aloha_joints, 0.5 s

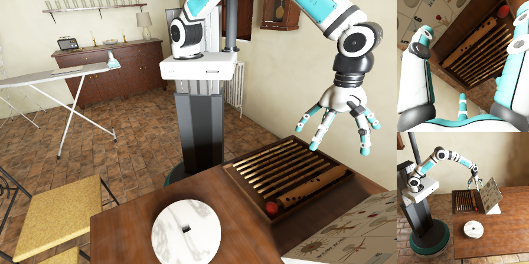R joints -55 47 79 -1 49 -157, 433 537 250, 5 5 -100, -84 -54 -7, 158, tips 0 -90 147, 113 -37 129, 53 73 147, -53 73 147, -113 -37 129. Torso joints 785. Base. Camera 972 286 589, -80 -23 -55, -24 97 -7
[-0.967, 0.825, 1.385, -0.011, 0.862, -2.738, 1.00, 0.000, -0.090, 0.147, 0.113, -0.037, 0.129, 0.053, 0.073, 0.147, -0.053, 0.073, 0.147, -0.113, -0.037, 0.129, 0.785, 0.000, 0.000, 0.000]

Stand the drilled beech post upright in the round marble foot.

[-0.980, 0.851, 1.350, -0.015, 0.905, -2.840, 1.00, 0.000, -0.090, 0.147, 0.113, -0.037, 0.129, 0.053, 0.073, 0.147, -0.053, 0.073, 0.147, -0.113, -0.037, 0.129, 0.785, 0.000, 0.000, 0.000]
